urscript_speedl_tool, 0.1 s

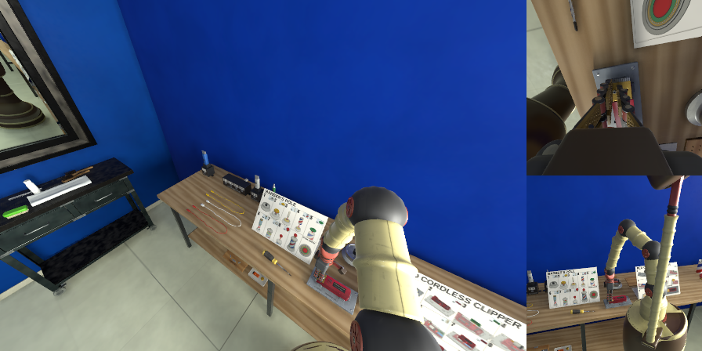R 286 947 435, 0 100 -1, 69 1 73, 7. Base. Camera 1014, 0 59 81, 100 0 0

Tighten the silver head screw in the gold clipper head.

speedl(in_tool([0.000, 0.021, 0.000, -0.04, 0.00, 2.24]), a=5)
rq_move(255)
set_base([0.000, 0.000, 0.00])
